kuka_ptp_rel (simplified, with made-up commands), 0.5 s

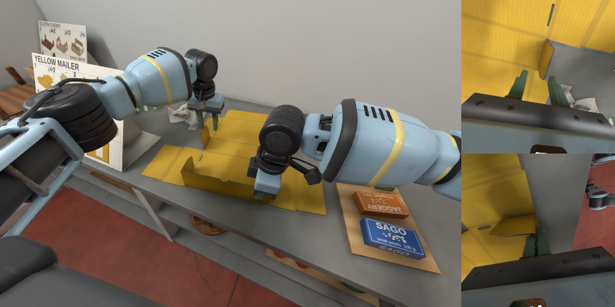R joints 124 13 -94 95 91 -82 -9, 480 15 825, 0 7 -100, -100 -3 0, 3. L joints 122 22 -87 50 86 -89 29, 696 239 847, 6 1 -100, -4 100 0, 41. Torso joints 317. Base. Camera 220 22 1220, 68 19 -71, 27 -96 0

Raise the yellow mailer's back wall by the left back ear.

R: PTP_REL {A1 -0.01, A2 0.10, A3 -0.03, A4 0.19, A5 -0.25, A6 0.19, A7 0.09}
R: GRIP(3.8)
L: PTP_REL {A1 -1.14, A2 -0.29, A3 -0.05, A4 -0.39, A5 -0.70, A6 1.03, A7 -0.05}
L: GRIP(29.7)
